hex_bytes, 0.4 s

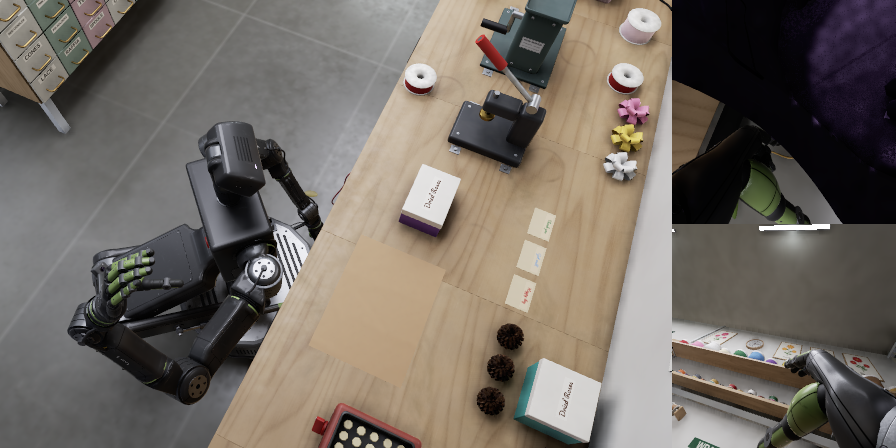R -268 867 331, 96 -19 19, -20 -98 5, 96, tips 15 -12 123, 21 106 124, 4 106 125, -13 107 122, -28 104 102. L 3 2009 909, -4 95 32, -58 -28 76, 72, tips 15 12 123, 15 -106 124, 6 -43 74, -10 -41 66, -21 -39 60. Camera 2062, 4 90 44, 100 -4 0

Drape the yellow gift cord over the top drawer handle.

8008008008008008000008008008008008008008008008008008008008008008006FF8928087BD5FFA87400800800800800800800800800800800800800800800800
